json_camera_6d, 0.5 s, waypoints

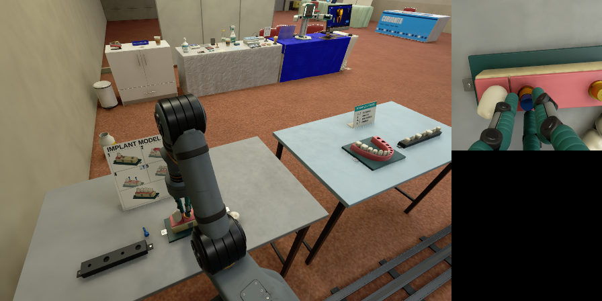R -157 239 829, 0 77 63, 48 -55 68, 22. Base. Camera 813, 0 -77 -64
{"arm": {"position": [-0.157, 0.239, 0.829], "rotation": [-0.876, -0.305, 0.374, 0.483, -0.555, 0.678], "gripper": 0.022}, "base": [0.000, 0.000, 0.000]}

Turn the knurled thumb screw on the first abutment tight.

{"arm": {"position": [-0.156, 0.223, 0.817], "rotation": [-0.957, 0.190, -0.221, -0.291, -0.604, 0.742], "gripper": 0.022}, "base": [0.000, 0.000, 0.000]}
